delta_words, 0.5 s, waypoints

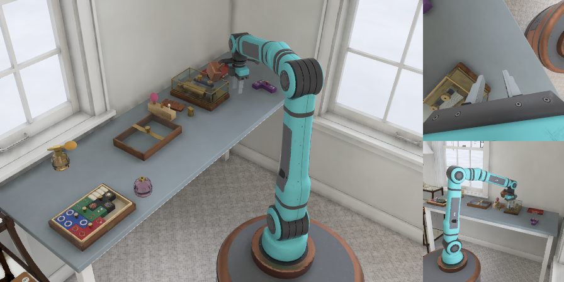R 138 1074 1785, -1 100 0, 43 0 -90, 40. Base. Camera 1956, 1 61 79, 100 -2 0

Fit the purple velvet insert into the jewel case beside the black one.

R right 138 down 31 away 173 ccw 12 B500500500
